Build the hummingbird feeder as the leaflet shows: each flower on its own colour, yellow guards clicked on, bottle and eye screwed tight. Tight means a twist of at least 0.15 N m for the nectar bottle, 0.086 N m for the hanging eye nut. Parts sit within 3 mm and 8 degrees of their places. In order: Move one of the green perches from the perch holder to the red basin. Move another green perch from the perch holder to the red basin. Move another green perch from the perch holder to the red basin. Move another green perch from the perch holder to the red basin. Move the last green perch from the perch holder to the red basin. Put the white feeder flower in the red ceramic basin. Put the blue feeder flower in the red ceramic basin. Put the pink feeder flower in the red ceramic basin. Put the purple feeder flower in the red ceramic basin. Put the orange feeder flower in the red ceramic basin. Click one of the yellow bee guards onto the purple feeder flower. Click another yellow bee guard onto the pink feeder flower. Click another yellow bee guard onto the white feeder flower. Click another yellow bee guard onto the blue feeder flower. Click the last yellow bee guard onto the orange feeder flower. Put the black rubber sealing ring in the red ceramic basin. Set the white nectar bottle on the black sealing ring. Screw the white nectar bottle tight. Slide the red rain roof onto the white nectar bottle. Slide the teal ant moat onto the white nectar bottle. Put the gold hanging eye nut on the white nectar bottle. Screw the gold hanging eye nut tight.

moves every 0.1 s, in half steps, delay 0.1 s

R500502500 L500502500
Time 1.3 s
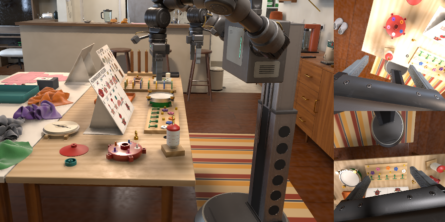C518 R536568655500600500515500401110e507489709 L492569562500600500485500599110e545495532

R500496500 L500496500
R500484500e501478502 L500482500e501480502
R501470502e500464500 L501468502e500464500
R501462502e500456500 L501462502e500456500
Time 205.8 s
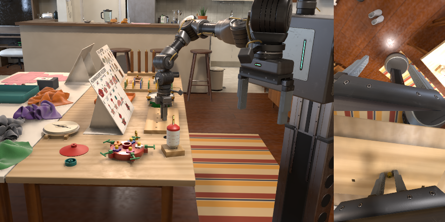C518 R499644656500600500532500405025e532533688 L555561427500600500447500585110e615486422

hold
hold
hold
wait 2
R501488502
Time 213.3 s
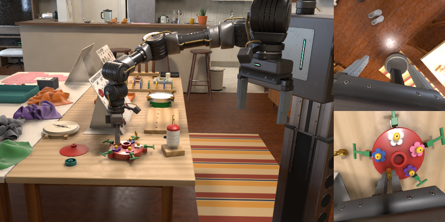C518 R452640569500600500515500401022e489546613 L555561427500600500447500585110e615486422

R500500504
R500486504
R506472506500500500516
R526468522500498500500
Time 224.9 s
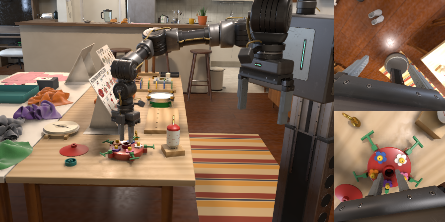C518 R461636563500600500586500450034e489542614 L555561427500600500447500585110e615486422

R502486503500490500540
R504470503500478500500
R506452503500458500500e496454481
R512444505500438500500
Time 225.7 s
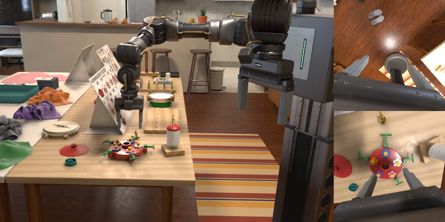C518 R466620563500600500600500509074e488530618 L555561427500600500447500585110e615486422

R549466509500422500500e502450487
R556474510500422500500
R559482511499424498500
R561490511499422498500
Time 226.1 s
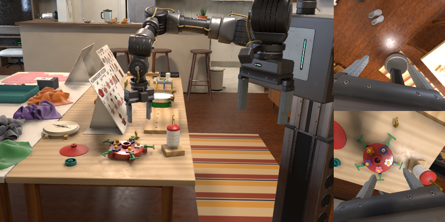C518 R478613565499600500575500566074e490520623 L555561427500600500447500585110e615486422

R560496510500422500500
R560500510500422500500
R562502509502424499500e496484472
R563502510502424499500e496482468
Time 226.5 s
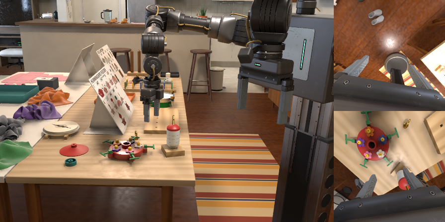C518 R490612566499600500530500595074e490518625 L555561427500600500447500585110e615486422

R565502509500422500500e496486463
R563506510499424498500e496492463
R566510511499436498500
R561512511500454500500
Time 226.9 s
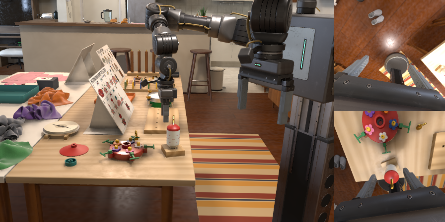C518 R504613567500600500478500598074e490517624 L555561427500600500447500585110e615486422

R542518509500474500500
R519526505e492522461
R504522503e493520467
R499512503
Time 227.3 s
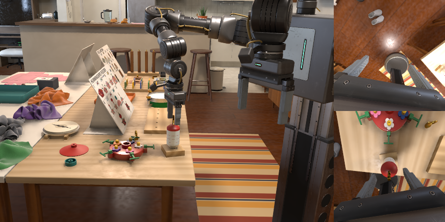C518 R509616568500600500467500594074e489521622 L555561427500600500447500585110e615486422

hold
R500504504
hold
hold
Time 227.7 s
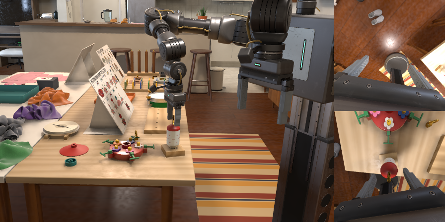C518 R509617568500600500467500594074e489522623 L555561427500600500447500585110e615486422

R499502503
hold
hold
R499516503
R498530501
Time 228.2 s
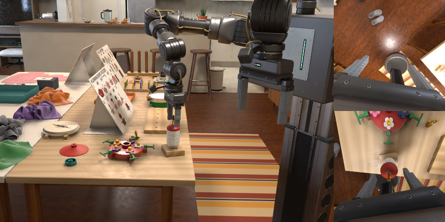C518 R509617568500600500467500594074e489522622 L555561427500600500447500585110e615486422

R499542503
R499542503
R500540504
R499534503
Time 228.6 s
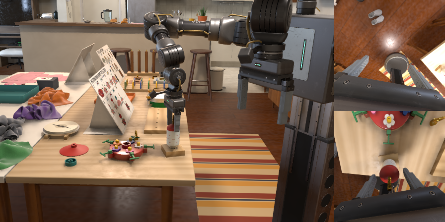C518 R509625568500600500467500594074e489528621 L555561427500600500447500585110e615486422

R500522504
hold
hold
R499502503500500500460
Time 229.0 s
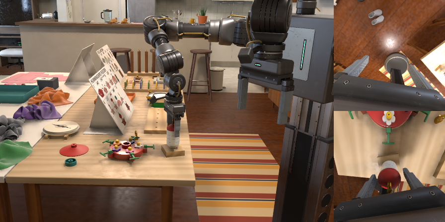C518 R509628568500600500467500594074e489530621 L555561427500600500447500585110e615486422

R499502503500500500460
R499502503500500500460
R499502503500500500460
R499502503500500500490
